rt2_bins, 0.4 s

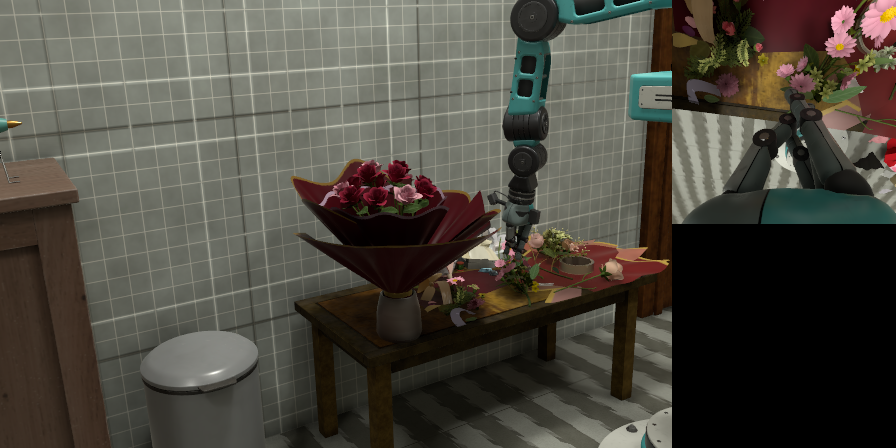R 414 204 128, 16 4 -99, 19 -98 -1, 0, tips 0 17 118, 19 8 131, 0 28 133, -19 3 130. Camera -714 1235 604, 86 -43 -25, -46 -89 -6

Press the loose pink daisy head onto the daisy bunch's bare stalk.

0 145 132 129 119 114 196 255 128 128 128 128 128 128 128 129 128 128 128 128
